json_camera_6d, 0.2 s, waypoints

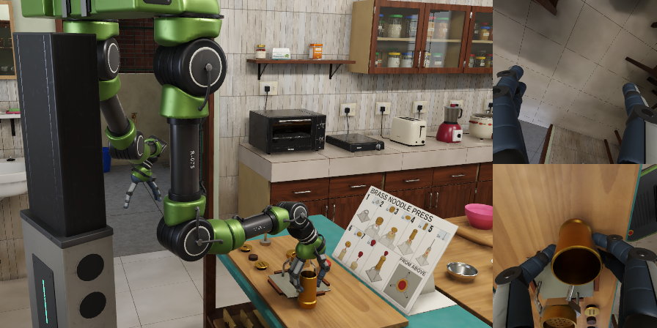R 181 351 1382, -3 97 25, -93 7 -37, 43, tips 0 -30 145, 12 30 147, -12 30 147. L -429 154 1952, -2 97 25, -73 15 -67, 126, tips 0 75 145, 12 -74 147, -12 -74 147. Base. Camera 774, 2 -97 -25
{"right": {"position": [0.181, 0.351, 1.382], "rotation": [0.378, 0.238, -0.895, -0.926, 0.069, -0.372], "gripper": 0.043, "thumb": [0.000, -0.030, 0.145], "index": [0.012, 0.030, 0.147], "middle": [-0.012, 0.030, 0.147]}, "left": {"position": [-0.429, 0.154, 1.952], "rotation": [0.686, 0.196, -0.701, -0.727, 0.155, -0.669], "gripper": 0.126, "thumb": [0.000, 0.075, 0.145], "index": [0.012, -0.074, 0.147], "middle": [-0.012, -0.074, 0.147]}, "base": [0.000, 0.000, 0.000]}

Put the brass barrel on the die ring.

{"right": {"position": [0.182, 0.337, 1.379], "rotation": [0.378, 0.238, -0.895, -0.926, 0.072, -0.372], "gripper": 0.028, "thumb": [0.000, -0.017, 0.142], "index": [0.012, 0.020, 0.144], "middle": [-0.012, 0.020, 0.145]}, "left": {"position": [-0.429, 0.141, 1.948], "rotation": [0.686, 0.197, -0.700, -0.727, 0.154, -0.669], "gripper": 0.126, "thumb": [0.000, 0.075, 0.145], "index": [0.012, -0.074, 0.147], "middle": [-0.012, -0.074, 0.147]}, "base": [0.000, 0.000, 0.000]}
